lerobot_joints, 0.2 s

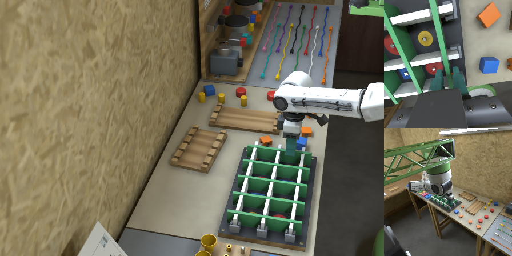R joints -102 76 113 115 -67 -76 -20, 578 226 70, 0 0 -100, 1 -100 0, 22. Torso joints 553. Base. Camera 474 1520 1081, 25 -77 -59, -96 -28 -4
{"j1.pos": -102.2, "j2.pos": 75.9, "j3.pos": 113.3, "j4.pos": 115.1, "j5.pos": -66.6, "j6.pos": -75.8, "j7.pos": -19.5, "grip.pos": 24, "t1.pos": 552.8, "forward.pos": 0.0, "left.pos": 0.0, "turn_left.pos": 0.0}

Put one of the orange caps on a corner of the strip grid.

{"j1.pos": -101.4, "j2.pos": 76.5, "j3.pos": 111.1, "j4.pos": 116.7, "j5.pos": -67.9, "j6.pos": -77.8, "j7.pos": -22.8, "grip.pos": 24, "t1.pos": 552.7, "forward.pos": 0.0, "left.pos": -0.1, "turn_left.pos": 0.0}
